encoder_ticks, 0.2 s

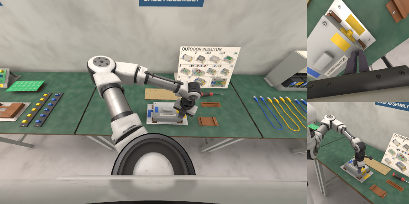R joints -36 100 100 136 -90 -75 -66, 530 -168 73, 0 0 -100, -53 -85 0, 8. Torso joints 649. Base. Head 0 55. Camera 242 0 630, 57 0 -82, 0 -100 0
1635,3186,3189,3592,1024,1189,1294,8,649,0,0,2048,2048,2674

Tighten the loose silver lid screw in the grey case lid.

1631,3185,3187,3592,1023,1191,1633,5,648,0,0,2048,2048,2673
